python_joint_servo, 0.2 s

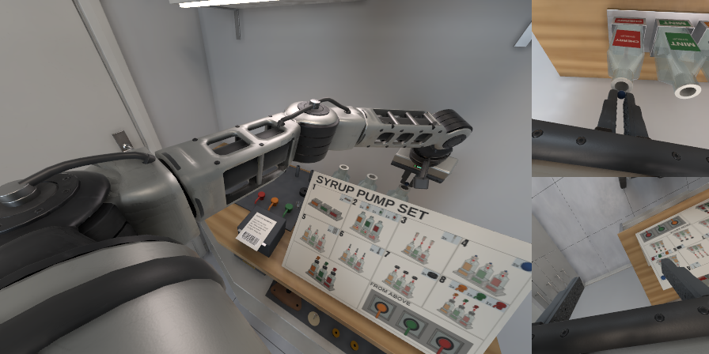R joints -18 131 40 103 -49 94 -144, 371 -284 432, 0 0 -100, 0 100 0, 110. L joints 90 1 -97 40 79 -65 41, 674 36 209, 44 -2 -90, 3 100 -1, 10. Torso joints 485. Base. Head 44 40. Camera 101 60 548, 55 54 -64, 70 -71 0
right.servo_j([-0.321, 2.287, 0.695, 1.801, -0.854, 1.639, -2.518])
right.gripper.move(0.110)
left.servo_j([1.572, 0.011, -1.690, 0.695, 1.374, -1.140, 0.724])
left.gripper.move(0.010)
torso.move(0.485)
base.move(0.000, 0.000, 0.000)
head.move(0.776, 0.690)

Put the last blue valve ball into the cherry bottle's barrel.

left.servo_j([1.559, 0.007, -1.692, 0.691, 1.366, -1.130, 0.726])
left.gripper.move(0.008)
head.move(0.773, 0.690)
